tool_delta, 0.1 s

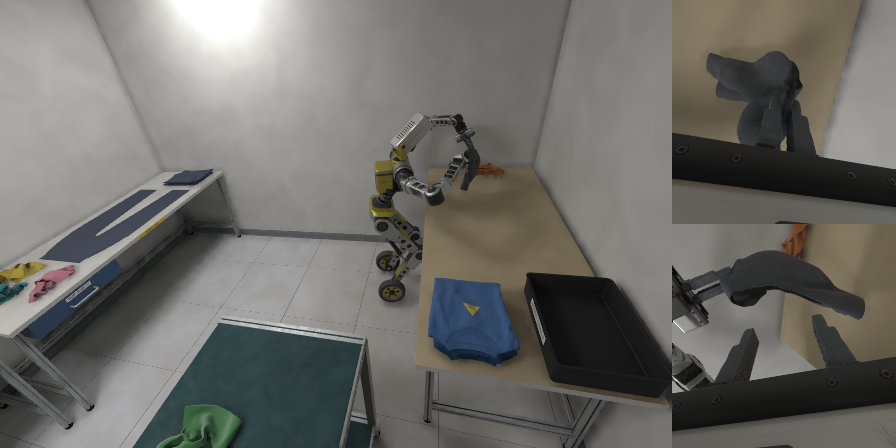R 689 836 1834, 47 40 79, 20 83 -53, 60. L 789 800 1994, 44 86 -26, 74 -51 -43, 7. Base. Camera 1913, -7 54 84, 99 13 0

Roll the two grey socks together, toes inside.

R511479520514507500501 L500500500500500500499
